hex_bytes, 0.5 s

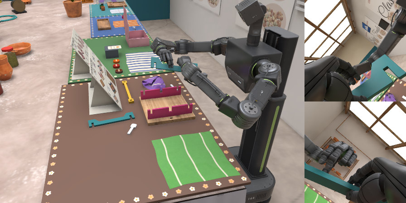R 81 553 1253, 20 69 -69, 13 -72 -68, 5, tips 12 28 105, 22 45 106, 5 47 105, -8 34 48, -18 34 43. L 151 557 1248, -16 71 69, -1 69 -72, 30, tips 12 -17 105, 20 -59 105, 5 -59 106, -8 -36 47, -18 -35 43. Base. Camera 851, -1 52 85, 100 2 0

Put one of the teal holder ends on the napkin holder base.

800800800800800800FFF8008008007FB80D80880080080080080080080080080080080080080080080072D80D83D8008007A48018007A880080280D8467FB81B844800800800
